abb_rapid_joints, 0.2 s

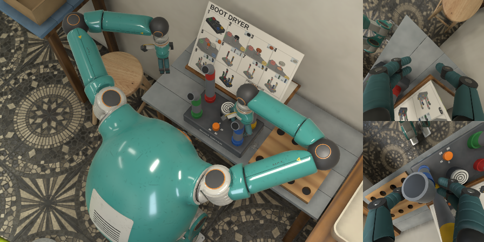R joints 120 71 -76 133 108 -84 25, 353 -130 194, -1 3 -100, 45 89 2, 55, tips 0 -36 145, 12 37 147, -12 36 146. L joints 105 93 -76 125 -79 83 96, 412 288 152, 0 -1 -100, 76 65 -1, 50, tips 0 34 145, 12 -33 146, -12 -33 147. Torso joints 404. Base. Camera -292 -485 1701, 31 32 -89, 63 -77 -6
T_ROB_R: MoveAbsJ [120.0,71.0,-76.1,133.0,108.0,-83.9,24.8], vmax, fine, tool0;
T_ROB_R: g_MoveTo 55.1;
T_ROB_R: Set_thumb [0.0,-35.7,144.8];
T_ROB_R: Set_index [11.5,37.0,146.5];
T_ROB_R: Set_middle [-11.5,35.9,146.1];
T_ROB_L: MoveAbsJ [104.6,93.3,-76.0,125.0,-78.9,82.6,95.9], vmax, fine, tool0;
T_ROB_L: g_MoveTo 49.6;
T_ROB_L: Set_thumb [0.0,34.0,145.3];
T_ROB_L: Set_index [11.5,-32.6,146.4];
T_ROB_L: Set_middle [-11.5,-32.8,146.7];
Set_torso [404.3];
Set_base [0.0,0.0,0.0];

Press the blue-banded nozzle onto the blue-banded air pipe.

T_ROB_R: g_MoveTo 59.5;
T_ROB_R: Set_thumb [0.0,-38.6,145.8];
T_ROB_R: Set_index [11.5,38.2,146.5];
T_ROB_R: Set_middle [-11.5,38.5,146.0];
T_ROB_L: g_MoveTo 50.1;
T_ROB_L: Set_thumb [0.0,34.7,145.5];
T_ROB_L: Set_index [11.5,-33.1,146.4];
T_ROB_L: Set_middle [-11.5,-32.7,146.7];
Set_base [0.0,-0.1,0.0];
